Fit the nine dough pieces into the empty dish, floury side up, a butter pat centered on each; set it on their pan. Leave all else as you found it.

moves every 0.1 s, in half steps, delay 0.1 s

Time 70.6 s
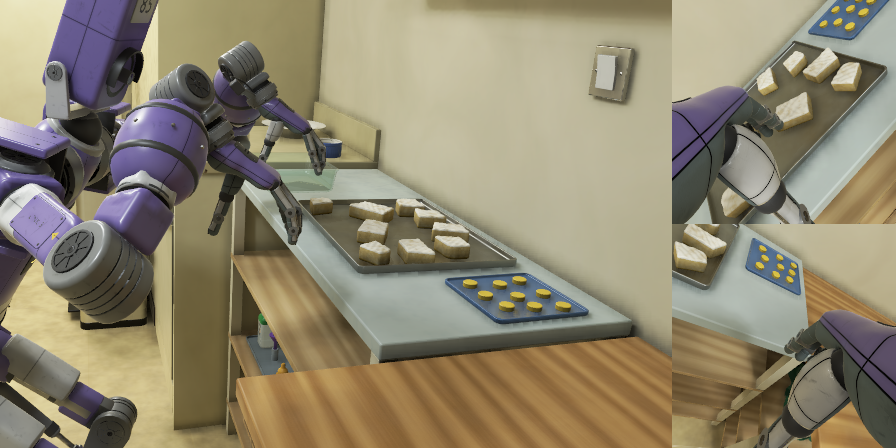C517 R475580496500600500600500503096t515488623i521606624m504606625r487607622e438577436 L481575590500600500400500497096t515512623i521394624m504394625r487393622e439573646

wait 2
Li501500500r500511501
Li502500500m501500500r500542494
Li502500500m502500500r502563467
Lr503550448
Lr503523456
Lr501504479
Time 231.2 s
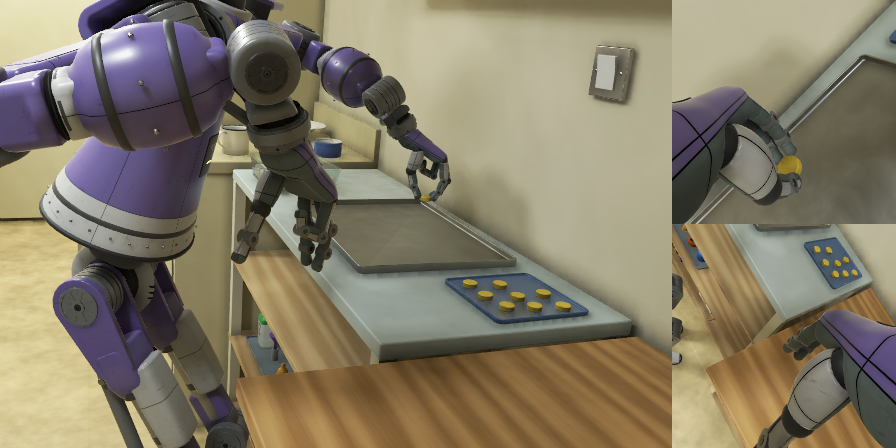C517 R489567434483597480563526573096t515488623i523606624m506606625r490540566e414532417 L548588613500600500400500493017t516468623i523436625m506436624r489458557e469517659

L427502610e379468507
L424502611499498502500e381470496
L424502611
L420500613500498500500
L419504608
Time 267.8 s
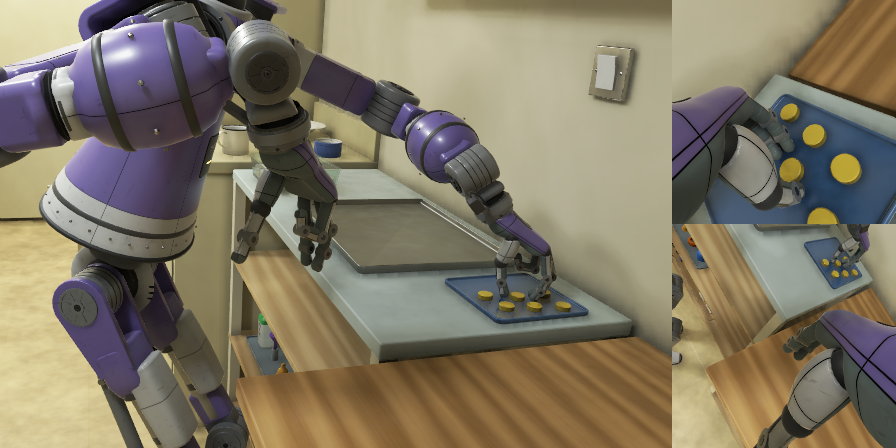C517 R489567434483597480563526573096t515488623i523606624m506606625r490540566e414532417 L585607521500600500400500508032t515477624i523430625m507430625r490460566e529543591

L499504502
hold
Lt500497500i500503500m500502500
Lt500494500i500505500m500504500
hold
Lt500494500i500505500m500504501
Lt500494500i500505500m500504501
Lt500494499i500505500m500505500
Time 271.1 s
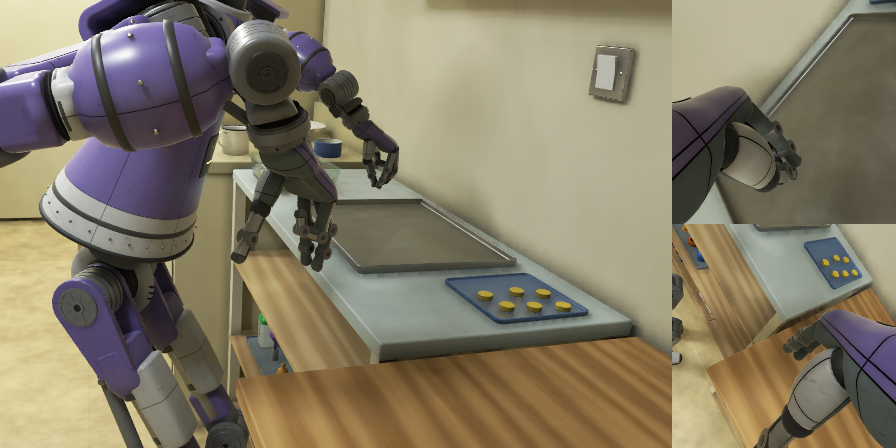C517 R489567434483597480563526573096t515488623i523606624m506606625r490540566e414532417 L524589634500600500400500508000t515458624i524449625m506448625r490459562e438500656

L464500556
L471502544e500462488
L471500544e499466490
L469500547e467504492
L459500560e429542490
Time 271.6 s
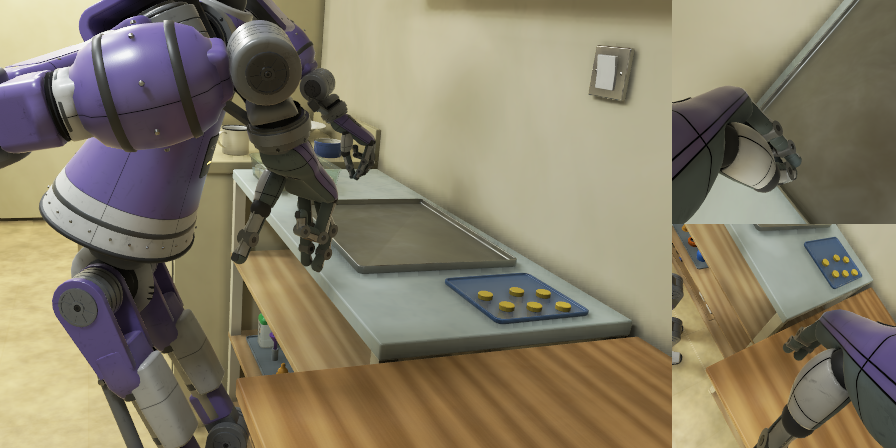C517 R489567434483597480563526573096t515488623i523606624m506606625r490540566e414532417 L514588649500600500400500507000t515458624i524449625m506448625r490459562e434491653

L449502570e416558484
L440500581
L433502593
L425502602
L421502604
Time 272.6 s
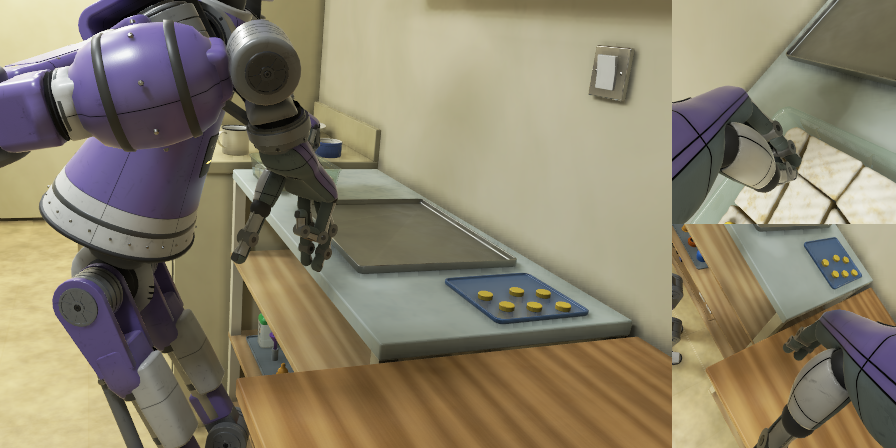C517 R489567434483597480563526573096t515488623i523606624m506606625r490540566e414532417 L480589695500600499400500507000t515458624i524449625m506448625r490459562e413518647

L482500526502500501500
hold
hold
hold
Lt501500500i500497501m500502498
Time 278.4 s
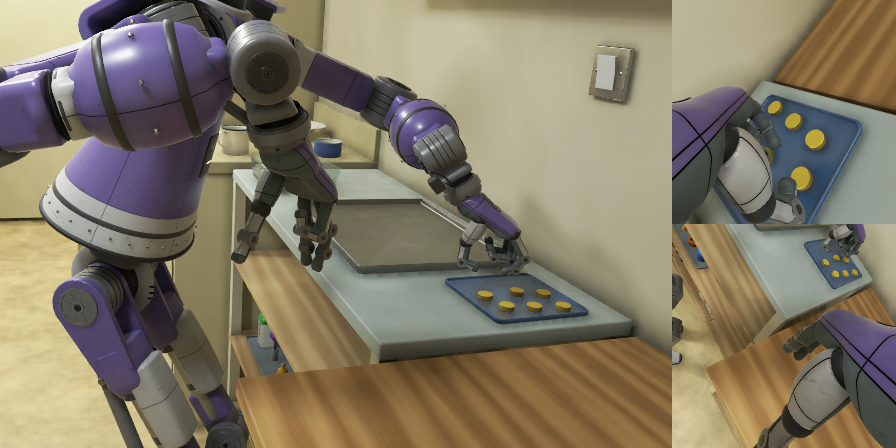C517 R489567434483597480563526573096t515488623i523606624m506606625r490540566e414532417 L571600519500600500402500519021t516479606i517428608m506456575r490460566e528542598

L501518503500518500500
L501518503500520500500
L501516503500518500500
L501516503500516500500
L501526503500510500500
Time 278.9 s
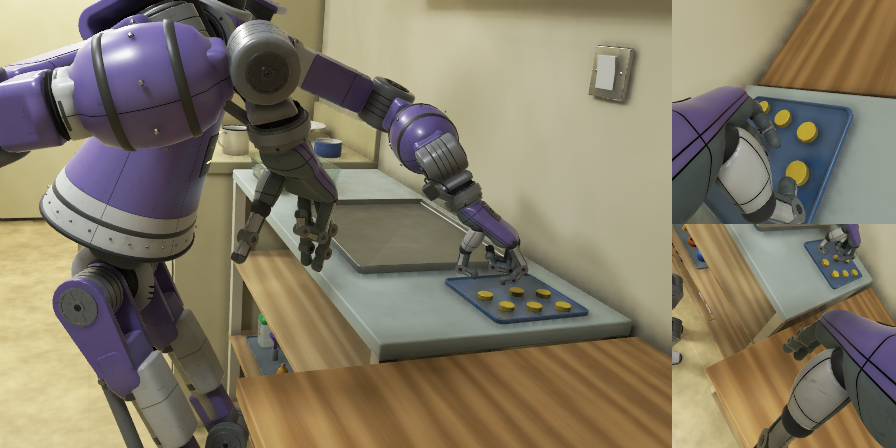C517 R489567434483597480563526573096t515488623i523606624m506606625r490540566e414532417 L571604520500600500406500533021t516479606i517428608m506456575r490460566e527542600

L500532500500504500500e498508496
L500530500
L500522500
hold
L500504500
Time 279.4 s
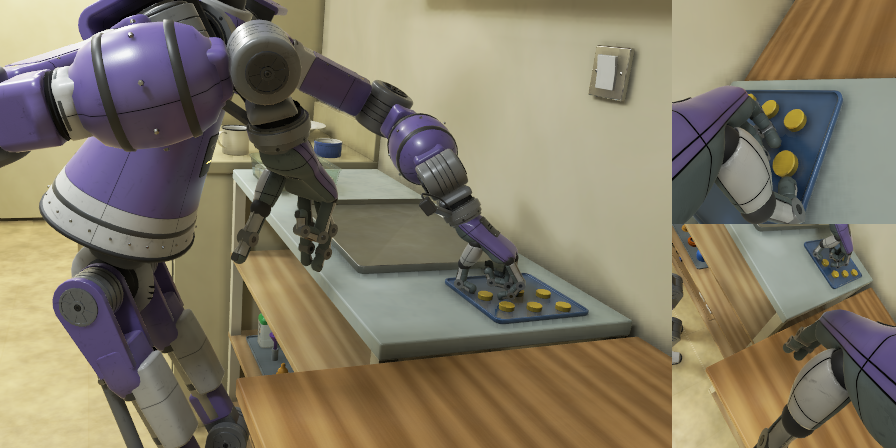C517 R489567434483597480563526573096t515488623i523606624m506606625r490540566e414532417 L571611520500600500407500538021t516479606i517429607m506456575r490460566e526545600

hold
hold
L500504500
L500506500i500499500
Lt501499500i500499501
Li500498501
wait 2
Lt501495500i500504501
hold
Li500504501
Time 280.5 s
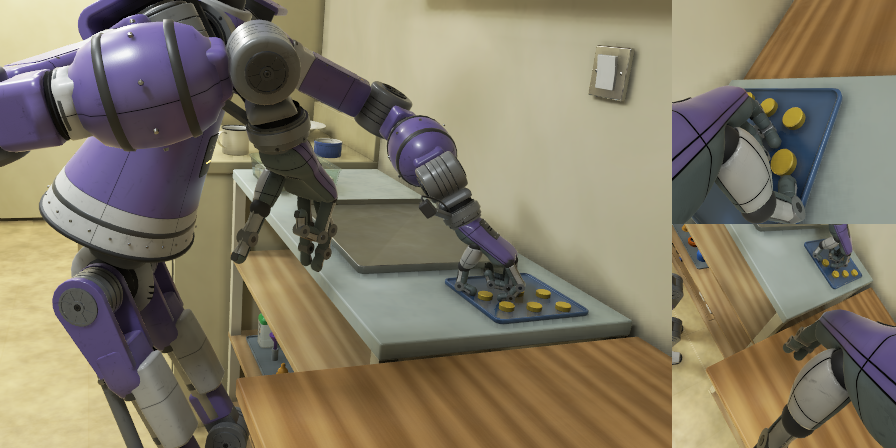C517 R489567434483597480563526573096t515488623i523606624m506606625r490540566e414532416 L571612520500600500407500538016t517475606i517431607m506456575r490460566e526545600

Li500504501
Lt500498500i500504500
Lt500498500i500505500
Lt500497500i500504500
L498502499t501496500i501504501
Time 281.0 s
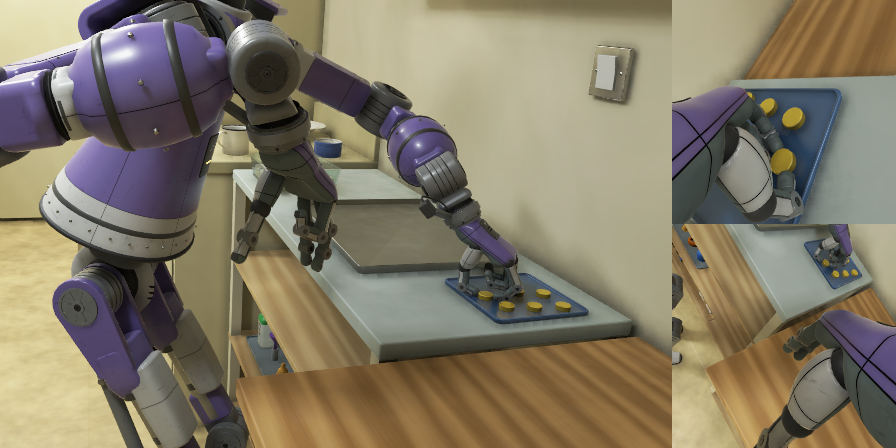C517 R489567434483597480563526573096t515488623i523606624m506606625r490540566e414532417 L571612520500600500407500538011t517473606i518437607m506456574r490460566e526545600

L498494499t500499500i500501500
L500486500t500498499i500503499m500500497r500500497
L500482500t500498498i500503498
L500478500t501496498i501505498m500500497r500500497
L500474500m500500497r500500497
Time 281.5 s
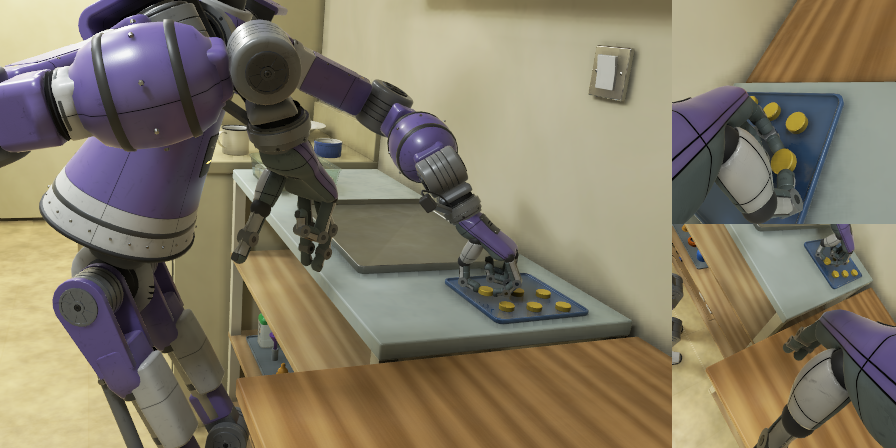C517 R489567434483597480563526573096t515488623i523606624m506606625r490540566e414532416 L571609520500600500407500538010t517471606i518437608m506456572r490460564e526544601

L500478500m500500497r500500497
Lm500500497r500500497
hold
Lt499497499m500500497r500499498
L500500500
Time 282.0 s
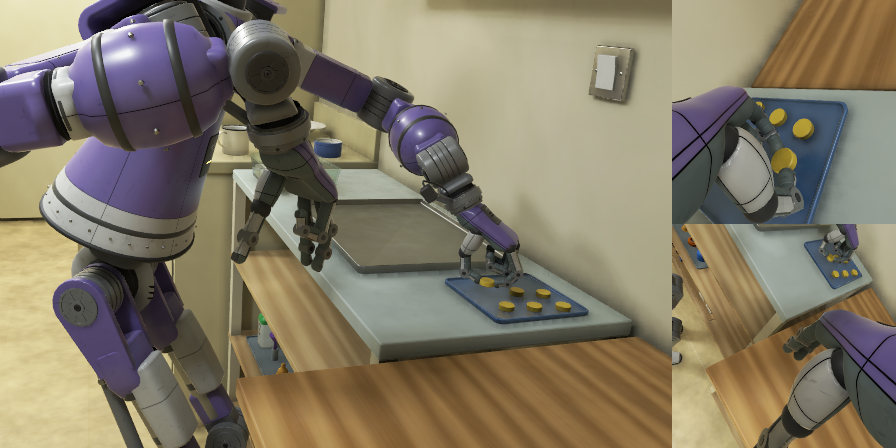C517 R489567434483597480563526573096t515488623i523606624m506606625r490540566e414532417 L571605520500600500407500538009t518471606i518437608m506456568r490460560e527542601

L500484500
L500458500m500499498r500499499e509474505
L497436517e506462525
L488430547500498500500e496460554
L479442581500496500500e479466581
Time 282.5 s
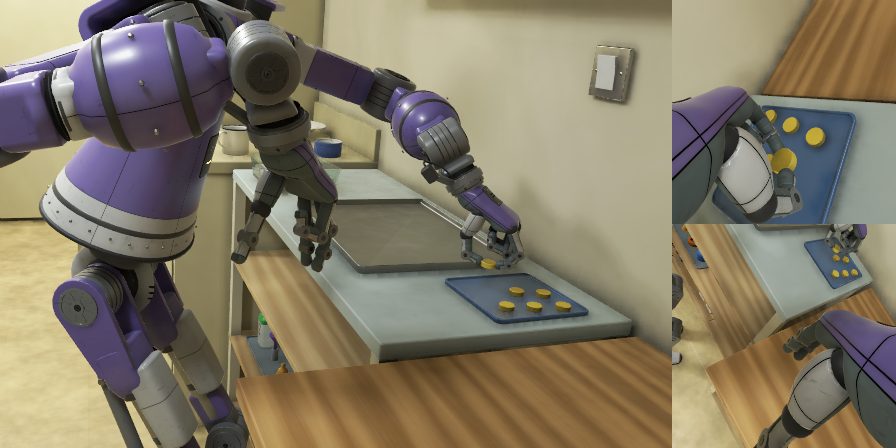C517 R489567434483597480563526573096t515488623i523606624m506606625r490540566e414532416 L570593525501600500407501537010t517471607i518437608m506455564r490458558e527536607

L470474608501496503500e459478599
L466494622501494503500e442484608
L466502627500494500500e431484608
L464502626500494500500e422480602
L461502623501494503500e414476593
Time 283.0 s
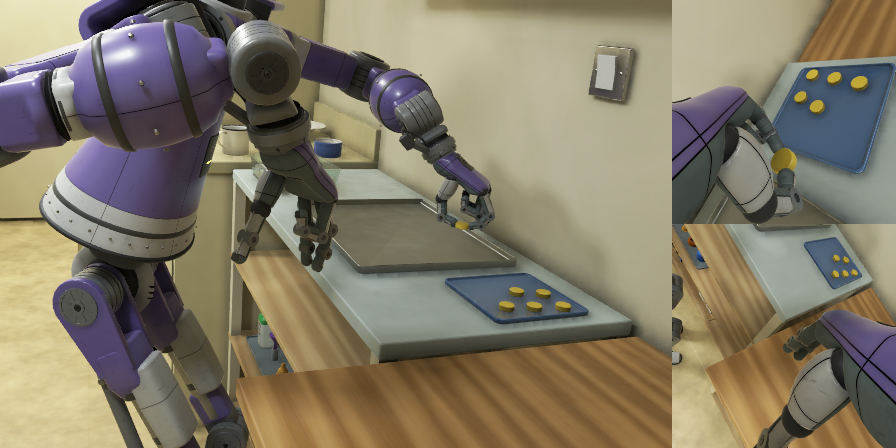C517 R489567434483597480563526573096t515488623i523606624m506606625r490540566e414532417 L561590556501600500405501533010t517471607i518437608m506455564r490458558e511530635

L461500623501494503500
L459502622502494501500
L456502623500494500500
L454500619500494500500
L452500618
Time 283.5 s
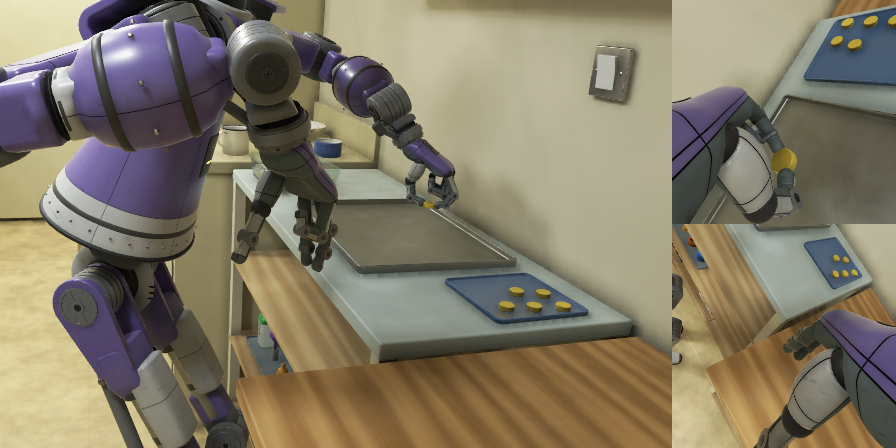C517 R489567434483597480563526573096t515488623i523606624m506606625r490540566e414532417 L551590586501600500404501528010t517471607i518437608m506455564r490458558e489524652

L450500615501496503500
L448502613499494502500
L445502614500492500500e389458510
L442500612500494500500e395458500
L437500612500494500500e405452492
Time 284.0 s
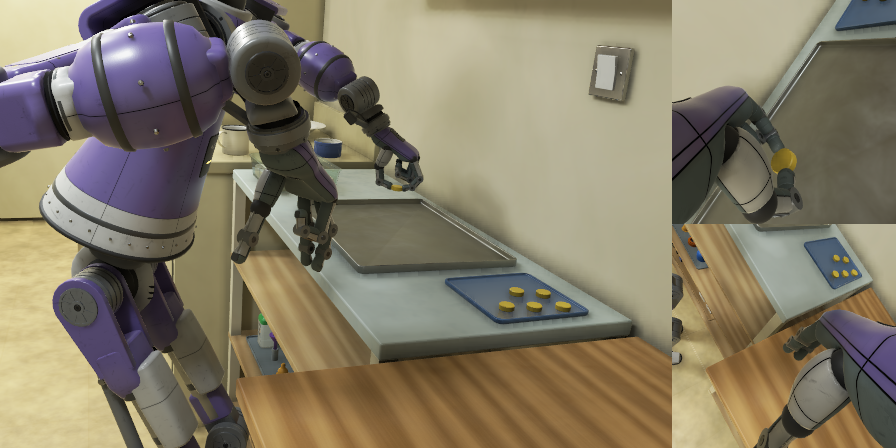C517 R489567434483597480563526573096t515488623i523606624m506606625r490540566e414532417 L535590621500600500403501522010t517471607i518437608m506455564r490458558e452510660

L436500611501494503500e422448486
L432502609501494503500e437444481
L433502604500496500500e445454479
L433498604500496500500e435488480
L430498605502494501500e422522479
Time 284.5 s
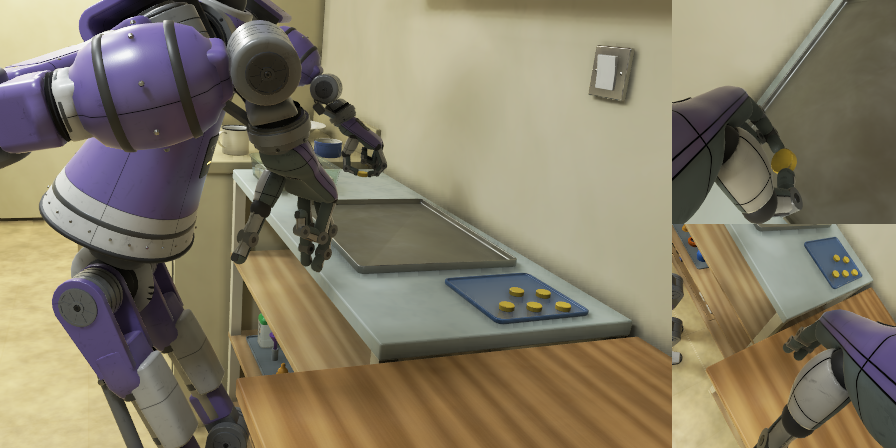C517 R489567434483597480563526573096t515488623i523606624m506606625r490540566e414532417 L517590650500600500401500517010t517471607i518437608m506455564r490458558e433499655

L427500603500496500500
L423502601500496500500
L423500596500496500500
L420500599500496500500
L419500600500494500500
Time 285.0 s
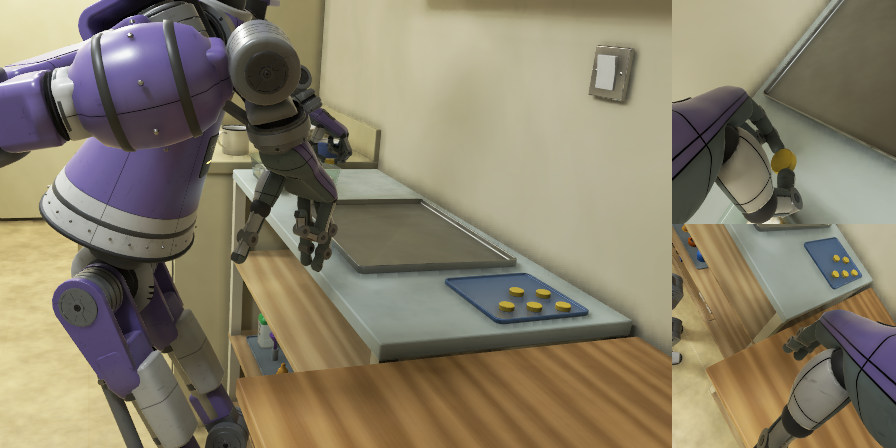C517 R489567434483597480563526573096t515488623i523606624m506606625r490540566e414532417 L496590677501600500401501512010t517471607i518437608m506455564r490458558e415512648

L419504600502494501500
L422512595501496503500
L433516581501496503500
L452516560502496501500
L470512538
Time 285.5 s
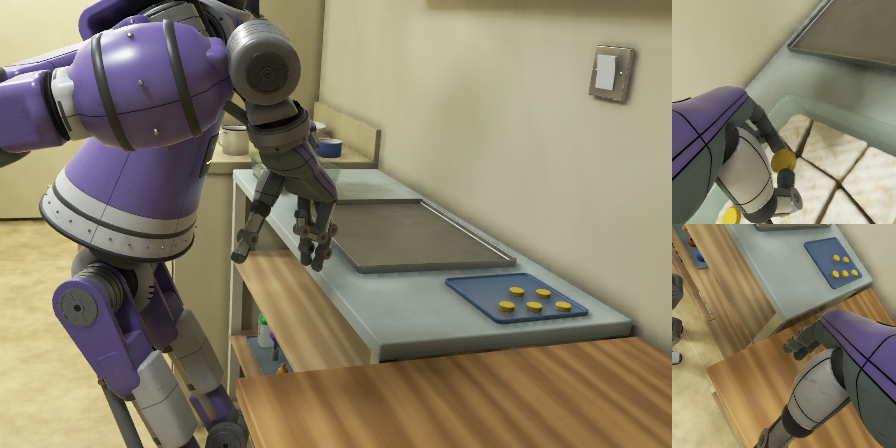C517 R489567434483597480563526573096t515488623i523606624m506606625r490540566e414532417 L477593700501600500400501508010t517471607i518437608m506455564r490458558e415521648

L486506515
hold
hold
hold
L502518504
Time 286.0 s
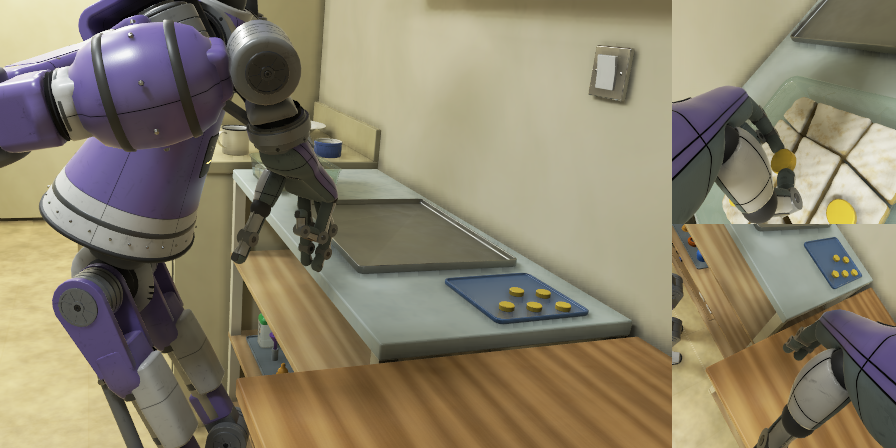C517 R489567434483597480563526573096t515488623i523606624m506606625r490540566e414532416 L475594702500600500400500508010t517471607i518437608m506455564r490458558e416522648

L502534504
L503538502
L502534501
L500528500
L500520500
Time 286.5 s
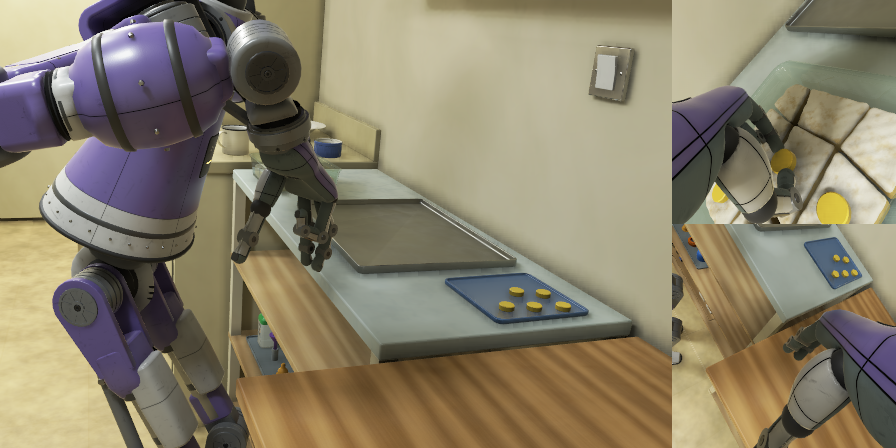C517 R489567434483597480563526573096t515488623i523606624m506606625r490540566e414532416 L476602703500600500400500508010t517471607i518437608m506455564r490458558e418528649

L500512500
hold
hold
Lt499498499i501504498
L500500500t500499500i500501500
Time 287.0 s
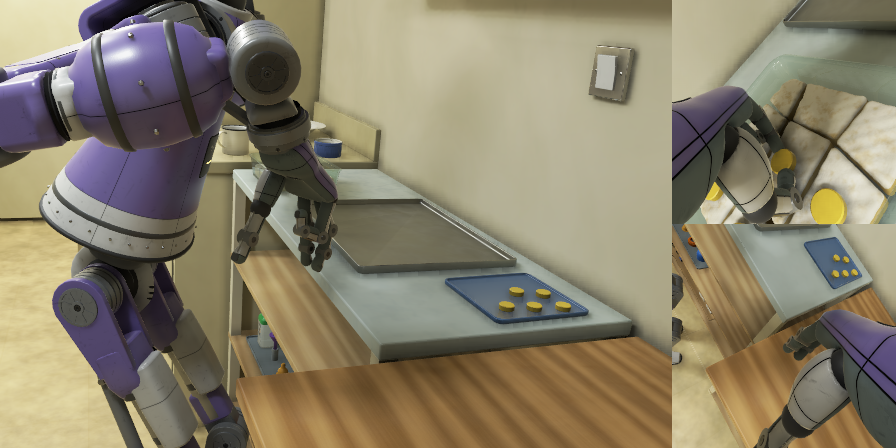C517 R489567434483597480563526573096t515488623i523606624m506606625r490540566e414532416 L476604703500600500400500508010t517471607i518437608m506455564r490458558e419528649

Lt500501500i500499500
Lt500502500i500499500
Lt500502500i500498500
Lt500503500i500497500
Lt499505500i499494500m500500502r500500501
Lt499505500i499494500m500501505r500501504
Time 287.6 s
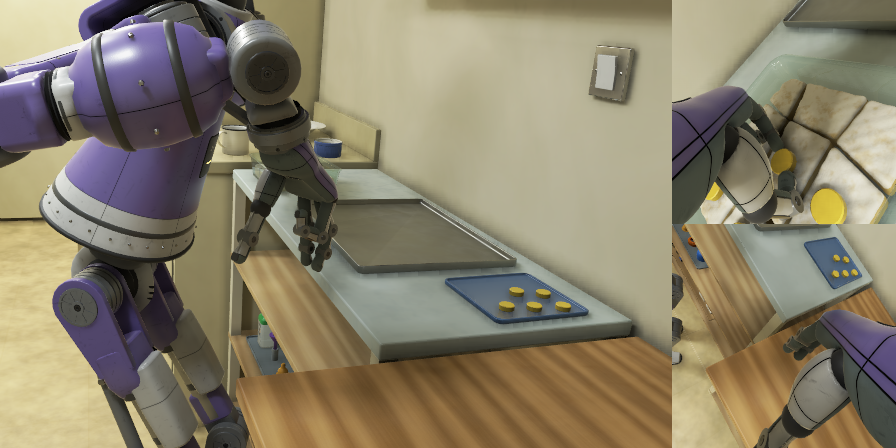C517 R489567434483597480563526573096t515488623i523606624m506606625r490540566e414532416 L476604703500600500400500508015t517474607i518433608m506455564r490458558e419528649

Lm500501507r500501505
Lm500500506r500501505
Li499498500m500500505r500501504
Lt500500499r500501503
L500498500
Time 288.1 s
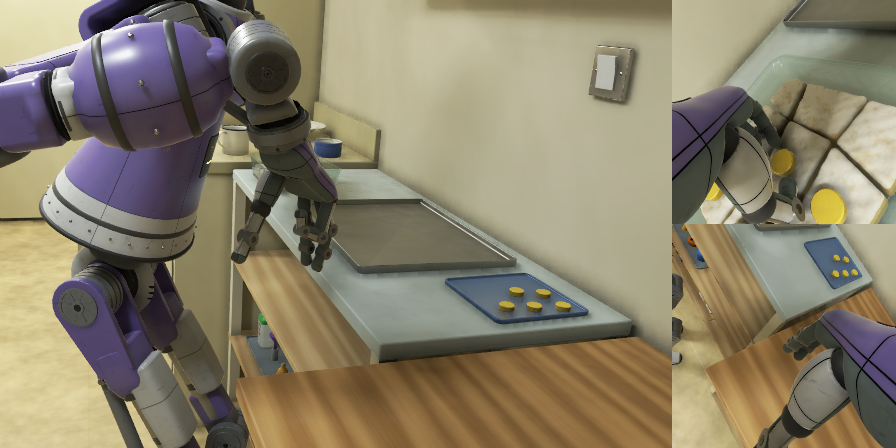C517 R489567434483597480563526573096t515488623i523606624m506606625r490540566e414532416 L476604703500600500400500508021t516478607i517428608m506456573r490460564e419528649

L500496500r500500501
L500490500i500501499
L500468500
L503444495i500501500
L525434473503502499500
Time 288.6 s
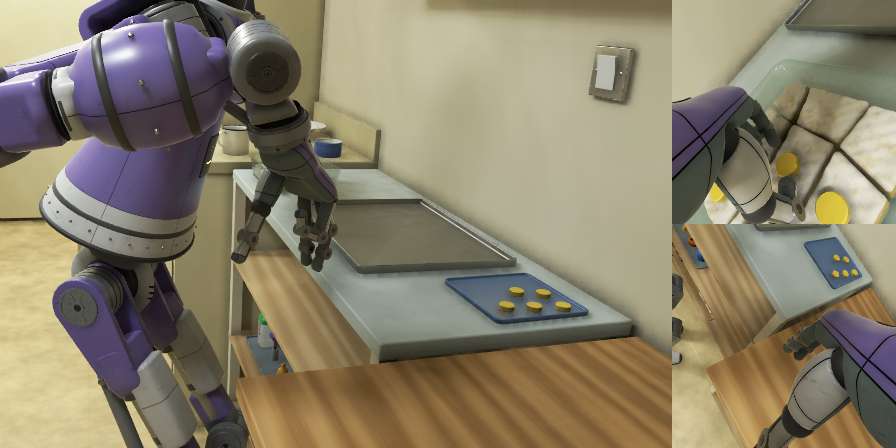C517 R489567434483597480563526573096t515488623i523606624m506606625r490540566e414532416 L476599703500600500400500508021t516478606i517428607m506456574r490460566e417524649

L551436447505502499500e476440490
L574460423509504501500
L585488409510506499500
L593500404511506497500
L590500405510504499500
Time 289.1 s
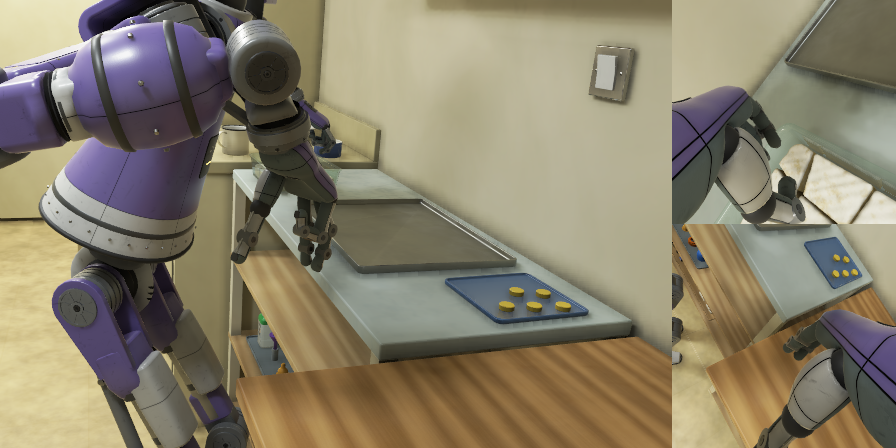C517 R489567434483596480563526573096t515488623i523606624m506606625r490540566e414532416 L493588685500600508401499511021t516478606i517428608m506456574r490460566e415509648

L581500411508504498500
L575500414508506498500e564444522
L565500423508504498500e563456519
L560502427507504497500
L557502429504504498500
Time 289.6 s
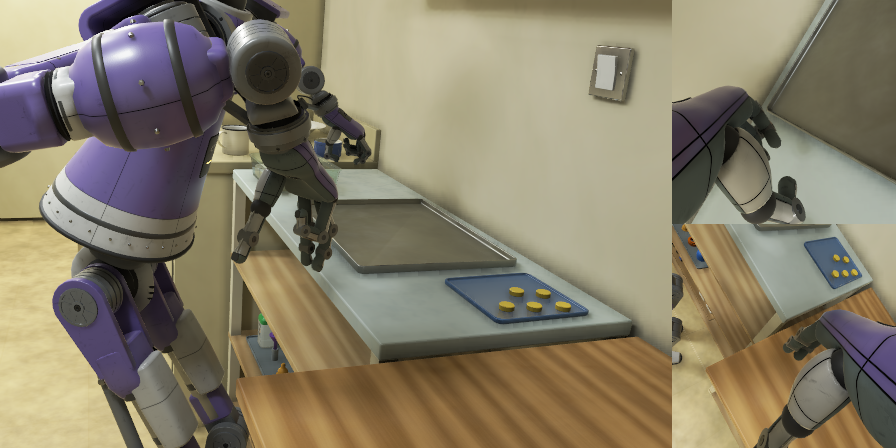C517 R489567434483596480563526573096t515488623i523606624m506606625r490540566e414532416 L514588662502599517401499515021t516478606i517428608m506456574r490460566e431497653

L560500427507504497500
L570500414511504497500
L580500401513504498500
L581498397513504498500
L577498395512506496500
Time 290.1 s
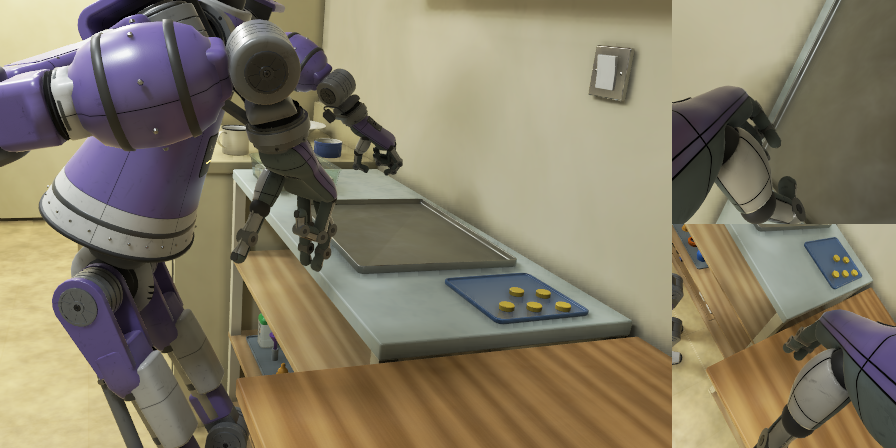C517 R489567434483596480563526573096t515488623i523606624m506606625r490540566e414532416 L532588639504597524402499520021t516478606i517428608m506456574r490460566e447511659

L576500389512506496500
L572500387511506497500
L569500385511506497500
L565500385512506496500
L562502381512506496500e643528441
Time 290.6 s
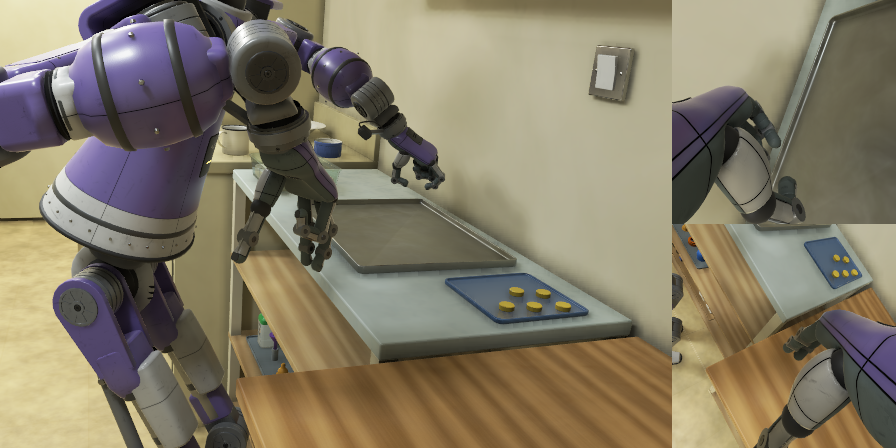C517 R489567434483596480563526573096t515488623i523606624m506606625r490540566e414532416 L552588609509594534403500525021t516478606i517428608m506456574r490460566e483521655

L560502380511506497500
L558500381511506497500
L555502377512506496500
L552500375512508496500e604518390
L549500376512508496500e591512384
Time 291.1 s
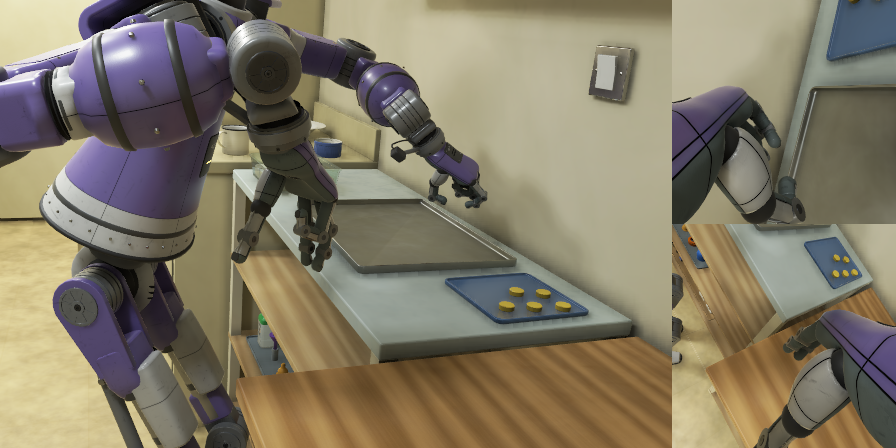C517 R489567434483596480563526573096t515488623i523606624m506606625r490540566e414532416 L568588577514589544404500530021t516478606i517428608m506456574r490460566e516527630

L548500373512506496500e577512376
L546502376512506496500e559512375
L546506373510508495500e546512369
L541524382509508496500e530520376
L534554401e514534392
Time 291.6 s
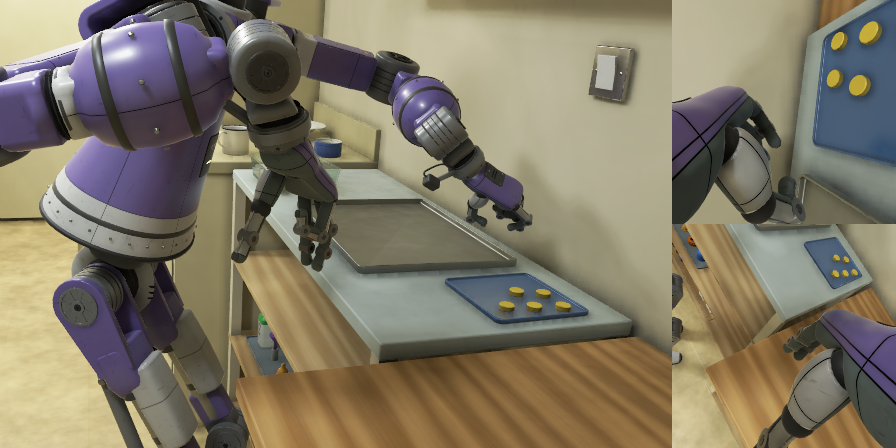C517 R489567434483596480563526573096t515488623i523606624m506606625r490540566e414532416 L581589544519583552406500535021t516478606i517428608m506456574r490460566e531531595

L525570424501504498500e501540412
L515564451
L510544471499504497500
L506522490
hold
